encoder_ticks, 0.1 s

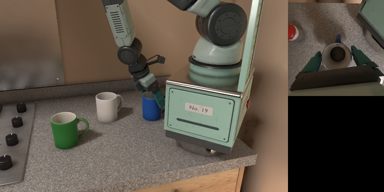R joints -34 51 -25 142 2 9 -48, 223 -67 988, -23 -39 -89, -87 50 0, 94. Camera -165 748 1389, 43 -81 -40, -88 -47 1
1656,2627,1763,3666,2076,2155,1501,94

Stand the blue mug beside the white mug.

1665,2642,1770,3665,2077,2138,1501,94
